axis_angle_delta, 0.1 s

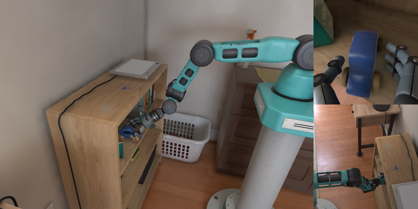R 695 123 41, 74 39 -54, 47 -88 1, 68, tips 0 -43 122, 19 40 123, 0 40 123, -19 40 123. Camera 362 898 638, 23 -85 -47, -96 -28 4

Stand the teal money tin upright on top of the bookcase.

position: -0.6 -0.1 0.4; gripper: 7.1; thumb: 0.0 -0.2 0.0; index: 0.0 0.4 0.0; middle: 0.0 0.3 0.0; ring: 0.0 0.3 0.0
